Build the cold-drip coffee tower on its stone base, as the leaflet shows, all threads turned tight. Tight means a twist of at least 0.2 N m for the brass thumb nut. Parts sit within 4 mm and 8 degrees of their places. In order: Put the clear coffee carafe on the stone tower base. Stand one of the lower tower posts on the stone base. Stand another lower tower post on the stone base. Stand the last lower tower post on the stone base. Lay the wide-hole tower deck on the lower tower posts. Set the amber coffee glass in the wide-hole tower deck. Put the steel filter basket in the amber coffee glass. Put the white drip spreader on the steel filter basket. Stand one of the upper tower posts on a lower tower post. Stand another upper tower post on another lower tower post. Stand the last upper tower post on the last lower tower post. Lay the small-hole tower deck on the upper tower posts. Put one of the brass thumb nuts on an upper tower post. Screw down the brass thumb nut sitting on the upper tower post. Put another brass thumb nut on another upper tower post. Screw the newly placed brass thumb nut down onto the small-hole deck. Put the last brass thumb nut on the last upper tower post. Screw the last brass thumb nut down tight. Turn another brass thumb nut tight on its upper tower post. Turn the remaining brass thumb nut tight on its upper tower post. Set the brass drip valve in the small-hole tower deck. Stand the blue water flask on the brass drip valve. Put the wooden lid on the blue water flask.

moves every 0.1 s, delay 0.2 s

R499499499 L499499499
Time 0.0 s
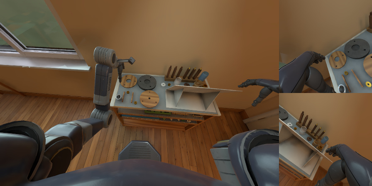C556 R647602320500600500503500600096t515488623i521606624m504606625r487607622l472604602e616598244 L472606362500600500497500400096t515512623i521394624m504394625r487393622l472396602e453615291 E502557

hold
L502496500501502499500
L507491501502505498500e493496506
L511486502503509497500e486493510
L513483502504512497500e482490512
L515482500504514497500e477488514
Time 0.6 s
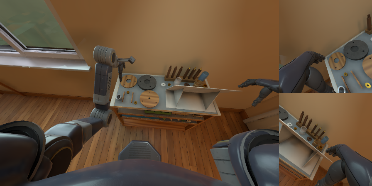C556 R647602320500600500503500600096t515488623i521606624m504606625r487607622l472604602e616598244 L475603362502600502492502400096t515512623i521394624m504394625r487393622l472396602e450613293 E502557

L516482496502516497500e473485515
L515486491500517497500e469483513
L512491487498517498500e465481511
L508497483496516500500e463480508
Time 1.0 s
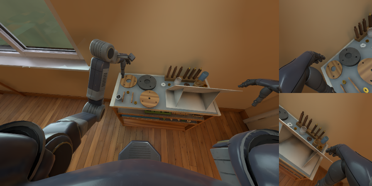C556 R648602320500600500503500600096t515488623i521606624m504606625r487607622l472604602e616598244 L482596362506600505470507405096t515512623i521394624m504394625r487393622l472396602e438607299 E502557

L503503479493515501500e462479505
L498507477491513500500e463479501
L494510477489511500500e466481498
L491511477489509501500e470482496
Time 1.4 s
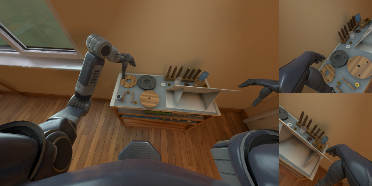C556 R648602320500600500503500600096t515488623i521606624m504606625r487607622l472604602e616598244 L486596354506600496448499415096t515512623i521394624m504394625r487393622l472396602e422598301 E502557

L490511480490506501500e475485495
L492509484492503501500e482488496
L494505489494502500500e489492498
L497502494e495496499
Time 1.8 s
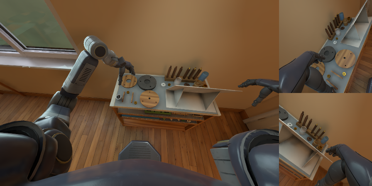C556 R648602320500600500503500600096t515488623i521606624m504606625r487607622l472604602e616598244 L482601344503598478438485423096t515512623i521394624m504394625r487393622l472396602e411591299 E502557

L498500498
hold
hold
hold
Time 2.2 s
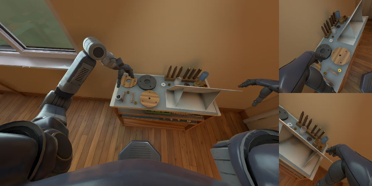C556 R648602320500600500503500600096t515488623i521606624m504606625r487607622l472604602e616598244 L481602343503597476437483424096t515512623i521394624m504394625r487393622l472396602e409590299 E502557

hold
hold
L498499498
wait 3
B501498499
B505491495
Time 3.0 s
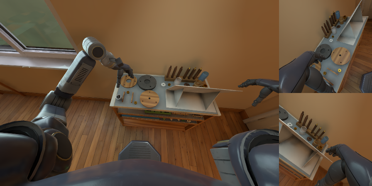C556 R648602320500600500503500600096t515488623i521606624m504606625r487607622l472604602e616598244 L481601342503597476437483424096t515512623i521394624m504394625r487393622l472396602e409590298 E502557

L500500499 B510481490
B515471485
B519463481
B523456477
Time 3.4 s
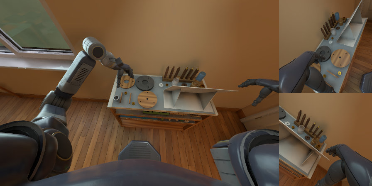C556 R648601321501600500503500600096t515488623i521606624m504606625r487607622l472604602e618598245 L482602343503597476437483424096t515512623i521394624m504394625r487393622l472396602e411590299 E502557

B526450474
B528445472
B528443471
B528442470
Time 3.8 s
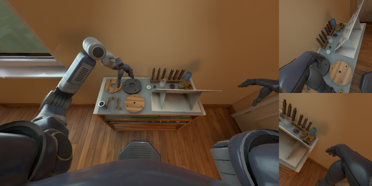C556 R648602320500600500503500600096t515488623i521606624m504606625r487607622l472604602e613598244 L481602342503597476437483424096t515512623i521394624m504394625r487393622l472396602e405590295 E502557

B528443470
B527446472
B525451474
L496499498500500500500 B523457477
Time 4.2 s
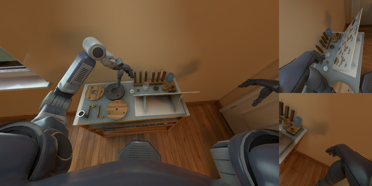C556 R647602320500600500503500600096t515488623i521606624m504606625r487607622l472604602e615598244 L481602342503597476437483424096t515512623i521394624m504394625r487393622l472396602e408590298 E502557

L496499498 B519464481
B514473486
B509482491
B505491495
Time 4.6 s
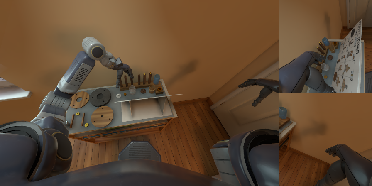C556 R647603320499600500503500600096t515488623i521606624m504606625r487607622l472604602e613598243 L480602342502597475438482424096t515512623i521394624m504394625r487393622l472396602e406590297 E502557

hold
hold
hold
hold
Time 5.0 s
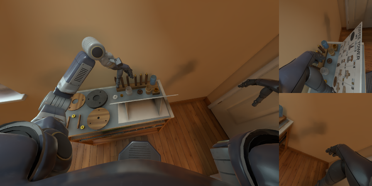C556 R647602320500600500503500600096t515488623i521606624m504606625r487607622l472604602e616598244 L480601342503597476437483424096t515512623i521394624m504394625r487393622l472396602e409590298 E502557

hold
hold
hold
hold
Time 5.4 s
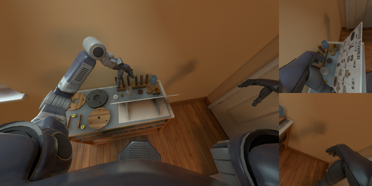C556 R648602320500600500503500600096t515488623i521606624m504606625r487607622l472604602e616598244 L481602342502597476437482424096t515512623i521394624m504394625r487393622l472396602e409590298 E502557

hold
hold
Li501500500r500513502l500503502
Li502500500m501500500r501546492l502524507
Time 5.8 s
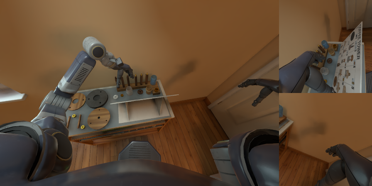C556 R648602320500600500503500600096t515488623i521606624m504606625r487607622l472604602e616598244 L481601342502597476437483424096t515512623i521394624m504394625r487393622l472396602e409590299 E502557

Lm502500500r502561468l506556494
Li502500500r502551450l507561465
Lr501521456l504539454
Lr501505475l502511464
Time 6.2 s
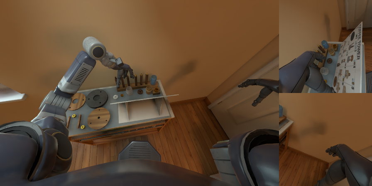C556 R648602320500600500503500600096t515488623i521606624m504606625r487607622l472604602e616598244 L481602342502597476437482424096t515512623i523394624m506394625r489455593l477451597e409590298 E502557

Ll500500488
Lt500499501i500503501m500502500r501500495l501499494
L499505503501499500500t500490501i500513501m500510500
L498514510503499500500t500489501i500515501m500512500
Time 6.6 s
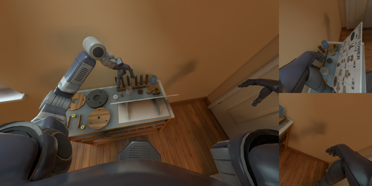C556 R648602320500600500503500600096t515488623i521606624m504606625r487607622l472604602e616598244 L481602343502597476438483424096t515511623i524396625m506395625r490460567l479461561e409590299 E502557

L497525517504498500500t500485501i500512500m500512500
L496534523505497500500t500488500i500503499m500512500
L496540525506496501500t500494500i500504500m500505500
L496541526507496501500t500496500i500504500m500505500e504515489
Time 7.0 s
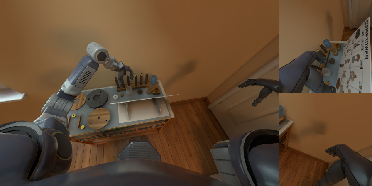C556 R648602320500600500503500600096t515488623i521606624m504606625r487607622l472604602e616598244 L480612350503598481440486421072t515496624i524410625m506409625r490460566l479461560e410595295 E502557

L496541526507496501500t500494500e504513490
L496541526507496501500t500499500i500501500m500501500e507514492
L496541526507496501500m500501500e509513494
L496541526507495501500t500502500e510511495
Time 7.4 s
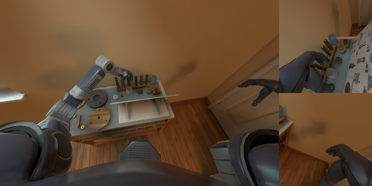C556 R648602320500600500503500600096t515488623i521606624m504606625r487607622l472604602e616598244 L479631362502599490445493417062t515491624i524414625m506413625r490460566l479461559e413602291 E502557

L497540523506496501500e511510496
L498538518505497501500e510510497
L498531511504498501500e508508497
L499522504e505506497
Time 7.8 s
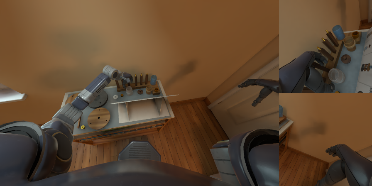C556 R648602320500600500503500600096t515488623i521606624m504606625r487607622l472604602e616598244 L478649373500600498450498413064t515492624i524414625m506414625r490460566l479461559e417606290 E502557

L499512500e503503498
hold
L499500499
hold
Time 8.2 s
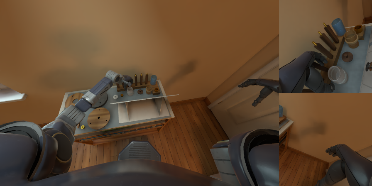C556 R648602320500600500503500600096t515488623i521606624m504606625r487607622l472604602e616598244 L478655374500600500450500413064t515492624i524414625m506414625r490460566l479461559e419608289 E502557

hold
L502497497500502499500
L506495495500506499500
L511494492500511500500
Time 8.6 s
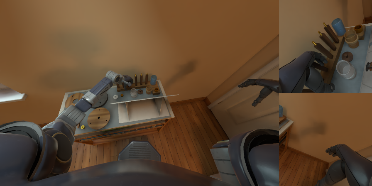C556 R648602320500600500503500600096t515488623i521606624m504606625r487607622l472604602e616598244 L478655374500600500449500414064t515492624i524414625m506414625r490460566l479461559e418608289 E502557

R499499499 L516495490500516500500
L517495490501517500500
L515496490500515500500
L511501492500511500500
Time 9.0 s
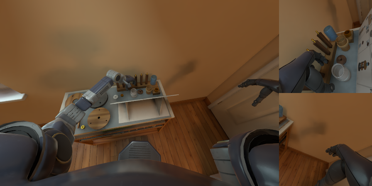C556 R648602320500600500503500600096t515488623i521606624m504606625r487607622l472604602e616598244 L485653371500600500432500426064t515492624i524414625m506414625r490460566l479461559e419606291 E502557

L506507495500507500500
L502508497
hold
hold
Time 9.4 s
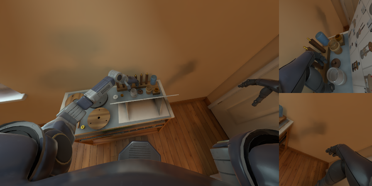C556 R648602320500600500503500600096t515488623i521606624m504606625r487607622l472604602e616598244 L488655368500600500424500435064t515492624i524414625m506414625r490460566l479461559e420606292 E502557

hold
L499509499
L499519499e503503499
L499521499e503503499
